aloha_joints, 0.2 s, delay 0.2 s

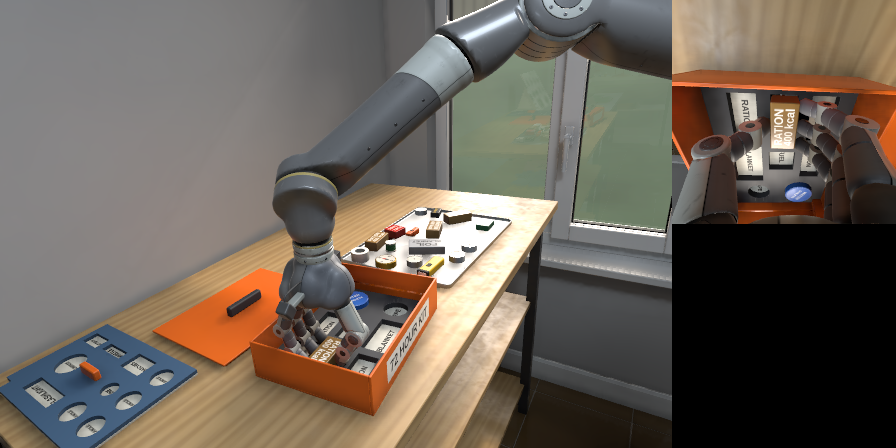R joints -23 65 20 64 -44 65 24, 654 372 41, 4 -5 -100, 99 11 3, 33, tips 0 -29 175, 30 27 178, 0 27 178, -30 27 178. Torso joints 860. Base. Camera 260 825 484, 57 -74 -35, -81 -58 -9
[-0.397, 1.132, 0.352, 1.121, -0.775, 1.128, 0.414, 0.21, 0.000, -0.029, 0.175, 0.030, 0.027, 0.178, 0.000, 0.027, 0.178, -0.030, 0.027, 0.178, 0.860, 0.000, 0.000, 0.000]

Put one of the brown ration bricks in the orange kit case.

[-0.397, 1.131, 0.352, 1.122, -0.774, 1.128, 0.414, 0.27, 0.000, -0.032, 0.175, 0.030, 0.031, 0.178, 0.000, 0.031, 0.178, -0.030, 0.031, 0.178, 0.860, 0.000, 0.000, 0.000]
